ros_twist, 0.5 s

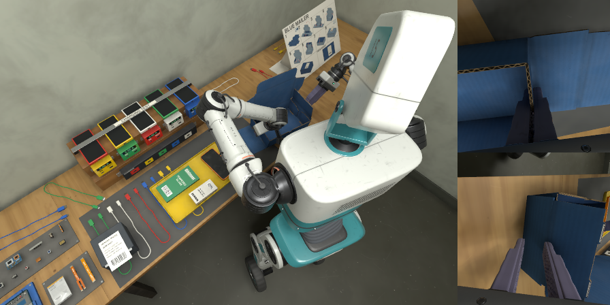R 484 -245 69, -9 69 -72, -6 72 69, 30. L 460 16 20, 44 6 -90, -14 99 -1, 3. Base. Camera -178 415 1049, 49 -19 -85, -38 -93 -1

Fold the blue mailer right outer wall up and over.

right_twist: {linear: {x: -0.011, y: 0.074, z: 0.039}, angular: {x: -0.03, y: -0.01, z: -0.02}}
right_gripper: {position: 0.060}
left_twist: {linear: {x: 0.000, y: 0.000, z: 0.000}, angular: {x: 0.00, y: 0.00, z: 0.00}}
left_gripper: {position: 0.000}
cmd_vel: {linear: {x: 0.000, y: 0.000}, angular: {z: 0.000}}
